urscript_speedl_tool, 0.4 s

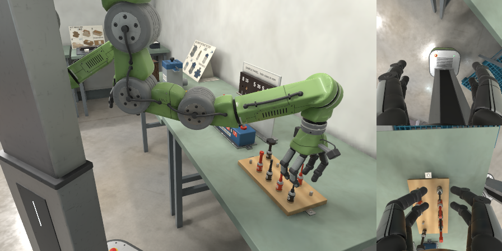R 322 462 608, 0 100 0, -94 0 -35, 45, tips 18 -31 147, 18 30 147, -18 31 146, -18 -31 147. L -257 420 1022, 0 100 0, 86 0 -51, 126, tips 18 74 147, 18 -74 147, -18 -74 147, -18 74 147. Base. Camera 588, 0 44 90, 100 0 0

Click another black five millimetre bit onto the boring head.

speedl(in_tool([-0.001, 0.001, 0.107, 0.00, 0.00, 0.00]), a=5) # right
rq_move(164) # right
set_thumb([0.000, 0.000, 0.000]) # right
set_index([0.000, 0.000, 0.000]) # right
set_middle([0.000, 0.000, 0.000]) # right
set_ring([0.000, 0.000, 0.000]) # right
speedl(in_tool([0.000, 0.000, 0.000, 0.00, 0.00, 0.00]), a=5) # left
rq_move(0) # left
set_thumb([0.000, 0.000, 0.000]) # left
set_index([0.000, 0.000, 0.000]) # left
set_middle([0.000, 0.000, 0.000]) # left
set_ring([0.000, 0.000, 0.000]) # left
set_base([0.000, 0.000, 0.000])
